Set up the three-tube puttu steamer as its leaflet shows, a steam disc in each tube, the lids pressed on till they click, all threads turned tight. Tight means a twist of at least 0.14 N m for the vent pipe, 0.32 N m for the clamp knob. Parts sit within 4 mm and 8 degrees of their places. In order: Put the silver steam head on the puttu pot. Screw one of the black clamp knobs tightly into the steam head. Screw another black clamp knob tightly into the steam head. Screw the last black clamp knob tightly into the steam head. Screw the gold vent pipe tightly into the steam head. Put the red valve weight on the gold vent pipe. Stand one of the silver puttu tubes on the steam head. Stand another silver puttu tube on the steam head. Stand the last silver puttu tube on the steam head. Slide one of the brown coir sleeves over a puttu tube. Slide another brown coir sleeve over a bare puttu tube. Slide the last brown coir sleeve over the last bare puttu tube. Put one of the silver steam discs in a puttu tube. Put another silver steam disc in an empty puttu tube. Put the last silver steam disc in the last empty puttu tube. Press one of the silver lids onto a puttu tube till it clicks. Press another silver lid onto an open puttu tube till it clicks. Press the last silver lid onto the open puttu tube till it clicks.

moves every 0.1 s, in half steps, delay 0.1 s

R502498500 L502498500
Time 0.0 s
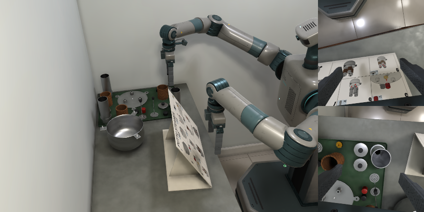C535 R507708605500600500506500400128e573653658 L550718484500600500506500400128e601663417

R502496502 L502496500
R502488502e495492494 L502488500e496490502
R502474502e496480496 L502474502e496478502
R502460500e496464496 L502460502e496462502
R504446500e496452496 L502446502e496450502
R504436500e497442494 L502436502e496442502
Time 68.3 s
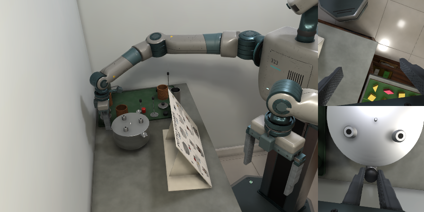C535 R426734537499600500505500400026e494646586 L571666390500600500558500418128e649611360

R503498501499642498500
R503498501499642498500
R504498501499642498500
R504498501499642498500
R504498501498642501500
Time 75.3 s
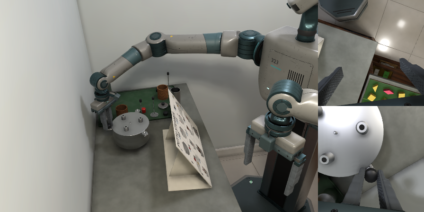C535 R426734536499600500449499414026e494646586 L571667390500600500558500418128e649610359

hold
R504498505500512500500
R504498505500528500500
R503498503500544500500
R504498501500552500500
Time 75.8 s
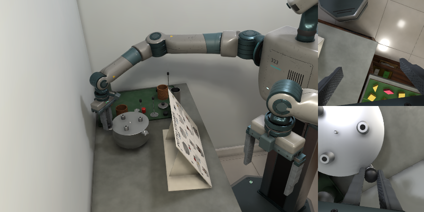C535 R426734537499600500446499416026e494646586 L571666390500600500558500418128e649610359

R504498499500554500500
R503498497500552500500
R503498497500540500500
hold
hold
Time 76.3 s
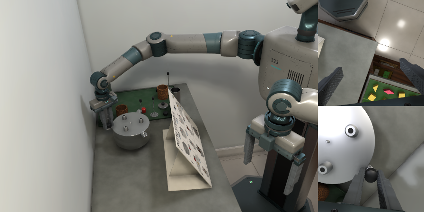C535 R426734538500600500423500437026e494646586 L571666390500600500558500418128e649610359

hold
hold
hold
R502498499500500500500
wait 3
R502498499500500500513
hold
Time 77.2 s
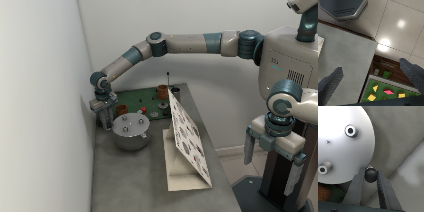C535 R426734538500600500421500438026e494646586 L571666390500600500558500418128e649610359

hold
hold
R504486499
R503462497
R514436504498494501500
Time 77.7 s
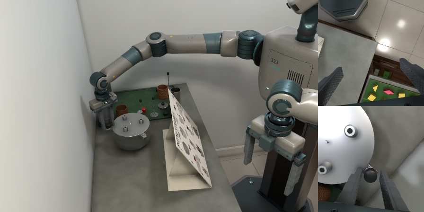C535 R426734537500600500421500438039e494646586 L571666390500600500558500418128e649610359

R537418524498476501500
R566422551500458500500
R592440574500444500500
R609464588500438500500
R617484594500434500500
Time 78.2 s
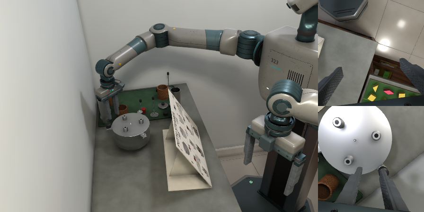C535 R435721545499600500436499423039e498640599 L571666390500600500558500418128e649610359

R620494597502434499500
R620500597501434497500
R620500597501434497500
R622502598501434497500
R622500598501434497500
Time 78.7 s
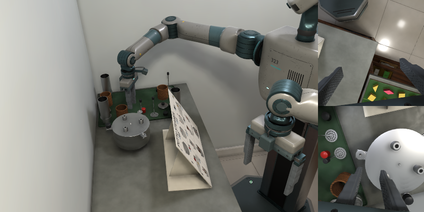C535 R458720564499600500476499403039e513640625 L571666390500600500558500418128e649610359

R622500598499434498500
R622500596499434498500
R622500596501432497500e616512590 Le496500501
R619504595501434497500e619516581
R614508591501436497500
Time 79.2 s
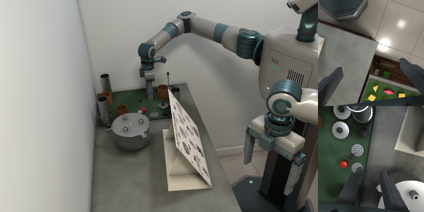C535 R479720581499600499516499401039e534642646 L571666390500600500558500418128e649610359

R602518579501444497500
R576528558500456500500
R549530537500470500500
R524522518
R511510507
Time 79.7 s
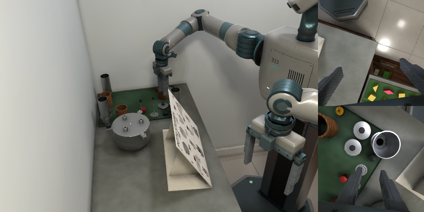C535 R497725596499600499551500414039e554644657 L571666390500600500558500418128e649610360

hold
hold
hold
hold
R505518496
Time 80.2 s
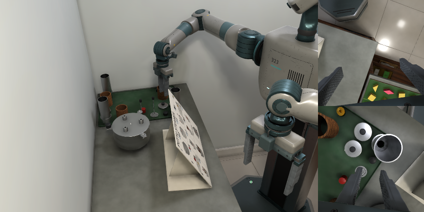C535 R497726596499600499553500415039e556644658 L571666390500600500558500418128e649610360

R506540492
R506574492
R504598492e466502483
R505616496e457506478
R504620499500500500500e450508474
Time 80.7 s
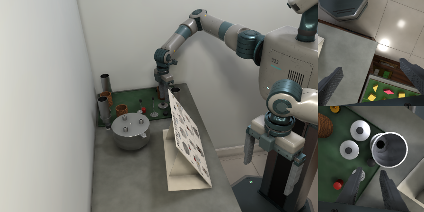C535 R498737595500600500553500415039e553643657 L571666390500600500558500418128e649610360

R504606501
R504588501
R504564499
R502546499
R502526499
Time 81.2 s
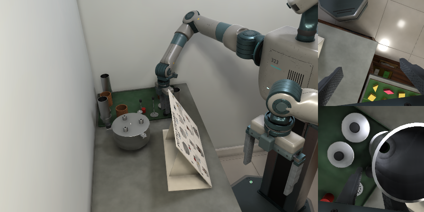C535 R498757595500600500552500415039e544644652 L570666390500600500558500418128e649610360

hold
hold
hold
hold
R502496499500500500460
hold
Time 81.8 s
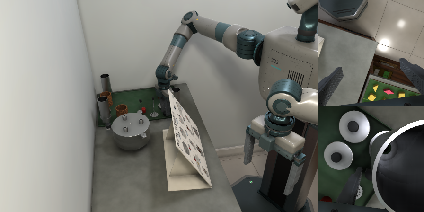C535 R498759595500600499552500415039e542644651 L571666390500600500558500418128e649610360

hold
R502498499
R502488499
R502468499
R496438495
R488408487500504500500
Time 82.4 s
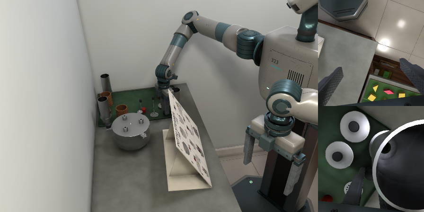C535 R498757595500600499553500415026e543644651 L570666390500600500558500418128e649610360

R473392475e507502502
R455388462500506500500e484504490
R438398448500506500500
R424410438502506499500
R416422432502506499500
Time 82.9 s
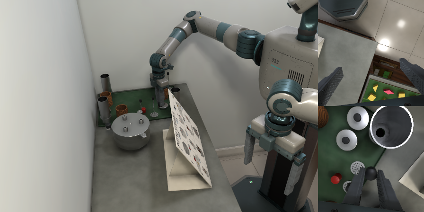C535 R490737589500600499550499413026e544644652 L571666390500600500558500418128e649610360

R410430425500506500500
R406438424501508502500
R405442423501508502500
R407454424
R416472430500506500500
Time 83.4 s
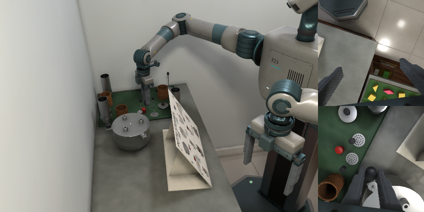C535 R472725575500600500545500411026e528642640 L571666390500600500558500418128e649610360

R435494445
R460514466
R483520484
hold
R502506499
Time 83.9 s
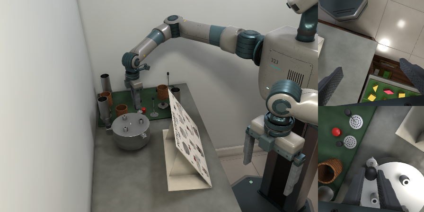C535 R461725566501600500544500410026e516641629 L570666390500600500558500418128e649610360

hold
hold
hold
R509500503
R517504507
R521508508
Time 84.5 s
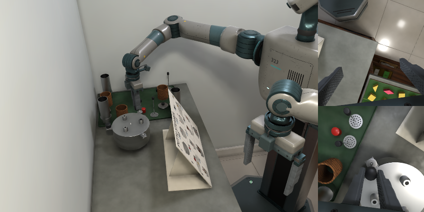C535 R461726566500600500544500410026e516641629 L570666390500600500558500418128e649610360

R519512507
R514510504
hold
hold
hold
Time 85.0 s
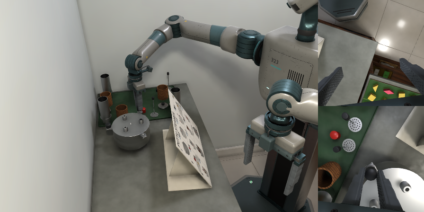C535 R464728567500600500544500410026e518641631 L571666390500600500558500418128e649610360

hold
hold
hold
hold
R503498501
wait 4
R502498499
R502504499
R502508499
R503512501
R503512501
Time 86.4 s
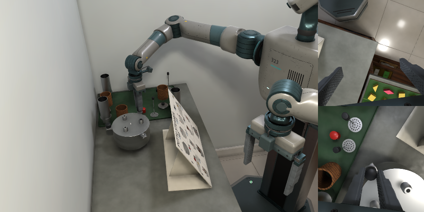C535 R464729568500600500544500410026e518642631 L571666390500600500558500418128e649610360

R503510501
hold
R502502499501500502500
hold
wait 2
R502502499500548500500e495496497
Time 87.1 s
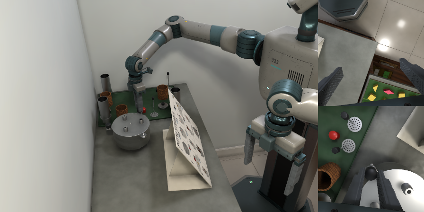C535 R464731568500600500543500410026e518642631 L571666390500600500558500418128e649610359

R502502499500596500500
R502502499500636500500
R502502499500650500500
R503502501500656500500
R503502501500658500500e495498497
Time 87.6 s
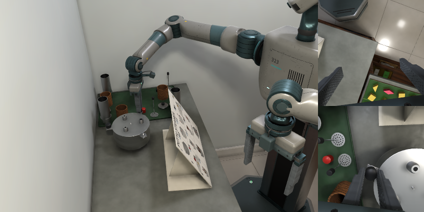C535 R464731568500600500477500403026e518642631 L571666390500600500558500418128e649610359

R503502501500658500500
R503502501500658500500
R503502501500658500500
R503502501500658500500
R503502501500660500500
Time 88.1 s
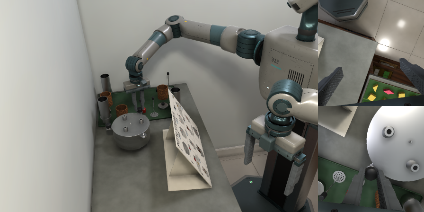C535 R464731568500600500407499463026e518642631 L571666390500600500558500418128e649610359

R503502501500660500500e495498497
R503502501498660501500
R503502501498658501500
R503502501498658501500
R503502501498658501500
